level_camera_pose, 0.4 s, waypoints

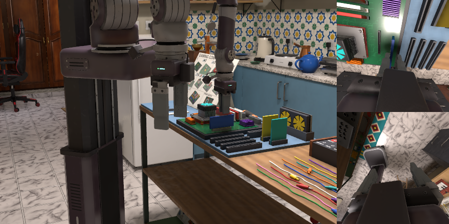R 3 215 841, 0 100 0, -38 0 -92, 94. L 220 392 1642, 1 100 0, 33 0 -94, 20. Base. Camera 512, 0 24 97, 100 1 0
R501554460500600500462500408094 L555598660501600500533500406020 B500500500

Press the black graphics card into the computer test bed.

L577593660500600500487500401048
